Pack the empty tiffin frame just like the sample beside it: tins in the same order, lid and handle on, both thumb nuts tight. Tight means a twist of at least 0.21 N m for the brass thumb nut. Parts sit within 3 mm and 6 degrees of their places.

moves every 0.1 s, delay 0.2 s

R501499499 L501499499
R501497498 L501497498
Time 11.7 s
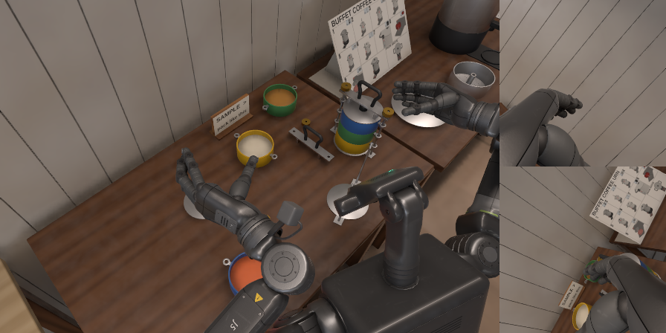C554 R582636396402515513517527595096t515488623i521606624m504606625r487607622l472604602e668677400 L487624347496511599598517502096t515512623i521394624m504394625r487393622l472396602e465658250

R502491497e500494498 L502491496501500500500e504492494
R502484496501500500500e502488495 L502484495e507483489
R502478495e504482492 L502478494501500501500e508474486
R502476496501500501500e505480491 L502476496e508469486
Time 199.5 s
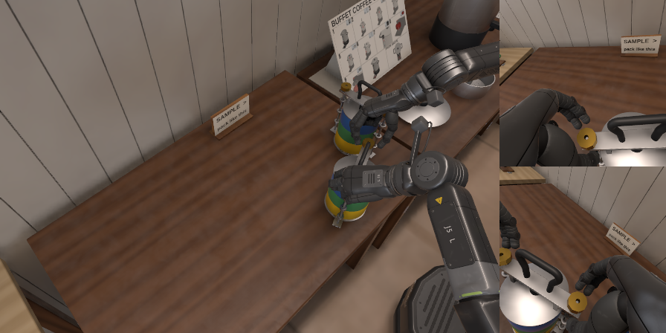C554 R574673397495594467402501518039t515520624i524574626m507574625r490541565l478540558e676636432 L558672364499594535600500502039t515480625i524426626m507426626r490460565l478461558e590638269

R499499499499464500500 L503500501499463499500
R500499499499470501500r500499500e474493464 L504498501499469500500
R501500498500478501500 L504500500499478500500
R501497500501488501500 L502499500499488500500
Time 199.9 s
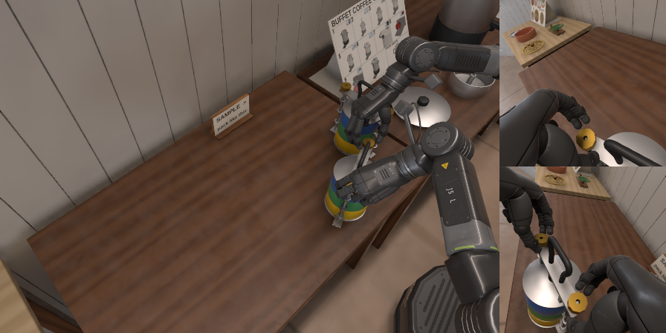C554 R573673397513593467405501468039t515520624i524574626m507574625r490541566l479540559e667638420 L558673364483594530586499551039t515480625i524426626m507426626r490460566l479460559e589636284

hold
hold
R503499501
hold
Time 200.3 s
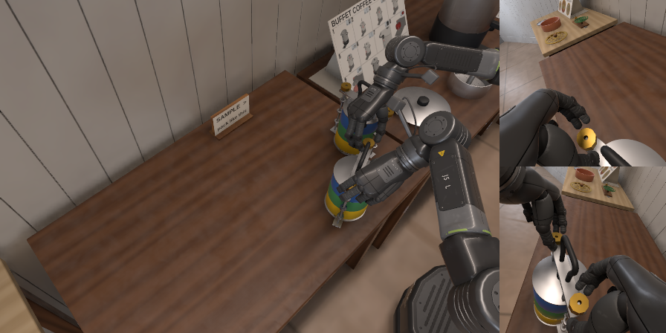C554 R573673397515594469409501458039t515520624i524574626m507574625r490540566l479540559e663636413 L558673364480594528580500560039t515480625i524426626m507426626r490460566l479460559e589636288

hold
hold
Rt500503500i500494499m500496500 Lt500495500i500505500m500505500
Rt500505500i500493499m500495500 Lt500494500i500506500m500506500
Rm500495500 Lt500494500i500506500m500506500
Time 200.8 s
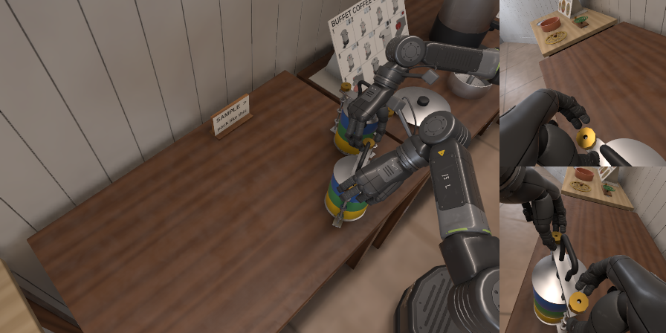C554 R573673397515594469409501459038t515520624i524573626m507573625r490540566l479540559e663636414 L558673364480594528580500559037t515479625i524427626m507427626r490460566l479460559e589636288

Rt500504500i500496500m500495500 Lt500495500i500506500m500506500
Rt500503500i500496500m500495500 Lt500498500i500506500m500506500
R502499500500501500500t500504500i500501500m500495500 L502499500500501500500t500500499i500506500m500506500
Rt500504500m499500500 Li500506499m500501499
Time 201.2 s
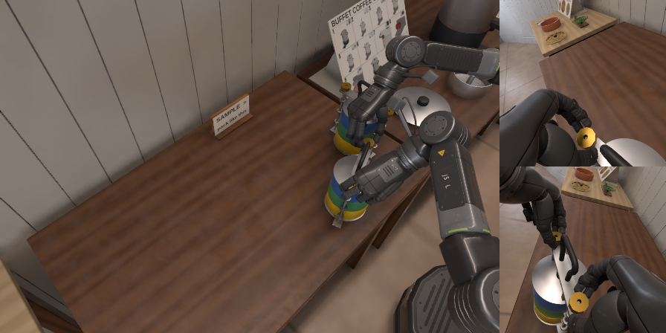C554 R573673397515594469409501459026t515525624i524567625m507567625r490540566l479540559e663636414 L558673364480594528580500559025t515474625i524435626m507435626r490460566l479460559e589636288

R503499501500502500500t500499500i500499500m500499500 L502499500500502500500t500494499i500502499m500503499
R503498501500507501500t500505499i499496500m500497499r500500499 L502498501500507500500t500487498i499503499m499505498r500500498l500500498
R503498501500514501500t501510498i499493499m500493498r500500497l500500498 L501498500500514500500t501483496i499506498m499507497r500500497e500497485
R504499501500524500500t501514496i499492498m499492497e523497534 L500498499500524500500t500486497l500500497
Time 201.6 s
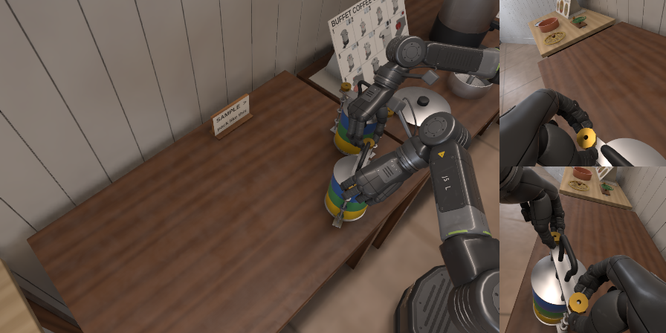C554 R573673397514594468407501463025t515526624i524566625m506566626r490540566l479540559e665637417 L558673364481594529583500556023t516474625i524437626m507436626r490460566l479460559e589636287

R505499500500532500500r500500497l500500497 L499498499500532500500r500500497
R505499499500536501500t501514496i499492498m500492497r500500497 L499498499500536500500t500486496i499507498m500508497r500500497l501500498
R505499499500536501500r500500497l501501498 L499498499501536500500t500485496l501499498
R504498499500537500500t502513497r500500497l501501498 L499498499501537500500r500500497l500499498
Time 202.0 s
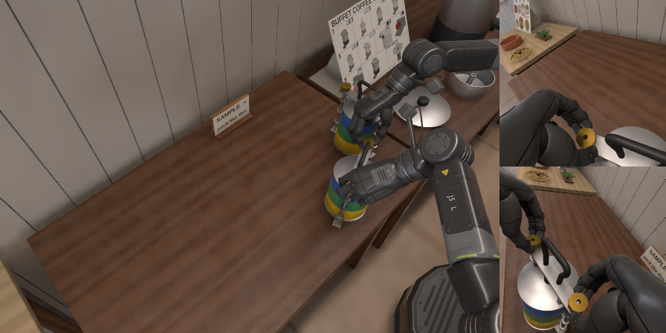C554 R573673397499594466400501503021t514529624i524565625m506565625r490540562l479540556e675633430 L558673364495594533598499518021t516473625i524437625m506436625r491460562l479460556e590636274

R503498499500536500500r500500497l500501498e500472494 L498497499501536500500l500500498
R503498498500537500500 L498497500501537501500r500500497l500500498
R503498498500537500500r500501497l500500498 L498497500501537501500e503502489
R503499498500537500500 L499497501501536500500
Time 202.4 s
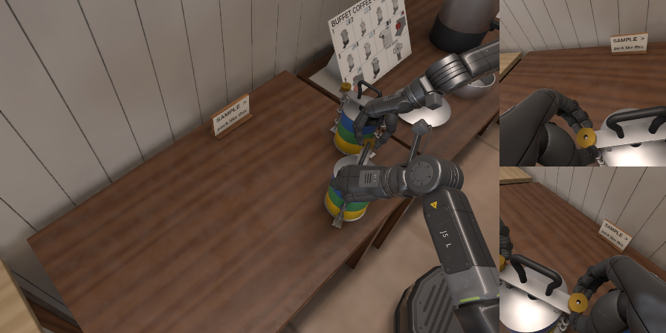C554 R574673397482594471415500553022t515528624i524565625m507564625r490540559l479541554e676622430 L557673364512594532594499466021t516473625i524437626m506437625r491460559l479460553e592639263

R502499498500537500500l500501498e481488471 L499497501501536500500t499485496r499499499l500499498
R502498498501537500500 L499497501501537500500
R502498497501537500500t503514496r499501499e477507466 L499496502501537500500
R501498497501537500500e475521466 L499496502500536500500i498508498r500499499
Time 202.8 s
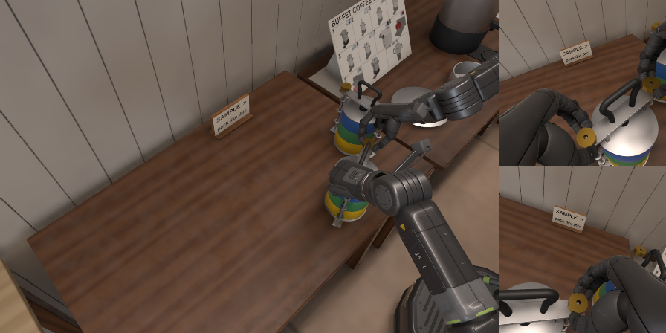C554 R574673396470594484453500588021t514528624i524564625m507564625r491541557l478542552e670617419 L557673364526594522564500423021t516473625i524437626m506436625r490459557l479459551e592640264

R501499498500535500500e476528466 L500496502501535500500
R501499498500529500500r500502499e480525467 L501496502501529500500
R502499499500522500500 L502496501501521500500t499485496i499508497r500498499
R503498500500512500500e490512482 L502496501500512500500
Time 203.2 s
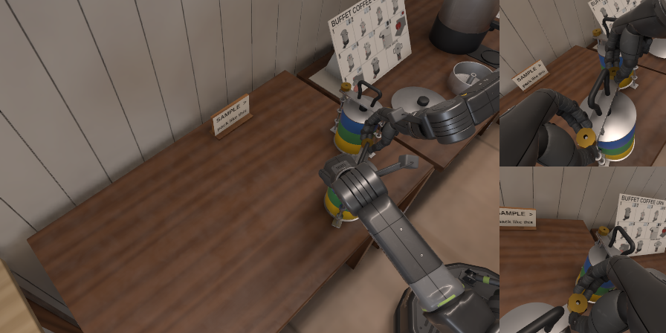C554 R573673396466594500499499600022t515527624i524564625m507564625r490542556l478542551e661626407 L557673365534594508521500402021t516473625i523437626m506436626r490459556l479459551e589642276

R503499500500505500500
hold
hold
hold
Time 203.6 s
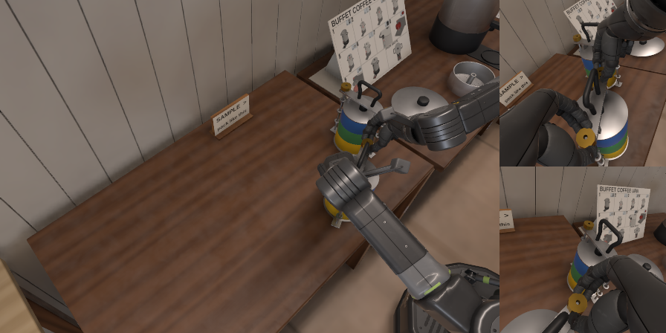C554 R573673396466594504510499599021t516527624i524564625m507563625r490543556l478542551e659629403 L557673365535594504511500401021t515473625i524437625m506436626r490457556l479459551e589642280

hold
Rt501508498i499496499m500497499 Lt500492498i499504499m500504499
Rt499500500i500499500m500500501 Lt500499500i500499500m500501500
Rt500499500i500501500m500501500 Lt500501500m500499500
R502498501500498500500t500499500i500502500m500502500 L501497500500498501500t500501500i500498500m500498500
R502499501500490500500t500499500i500503500m500503499 L501499499500490501500t500502500i500498500
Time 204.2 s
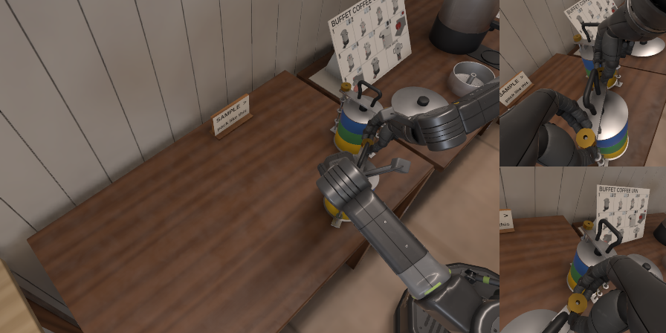C554 R574673396466594504510499599024t516525624i524565626m507564626r490543556l478542551e659628403 L557672365534594504511501401024t515474625i524436626m506435626r490457556l479459551e589642280

R501499502500480500500t500498500i500503500m500503500 L501500498500480500500t500502500i500497500m500497500
R501499504499468500500t500494500i500507500m500508500r500499504l500498502e517497538 L501501498499468500500t500507500i500492500m500492500r500501504l500500502
R500499504499459500500l500499503e523498544 L502500498499460500500t500505500m500493499l500501503
R501498504499456500500t500497500r500498507l501498506e524503542 L503499498500457500500r500502507l501502506
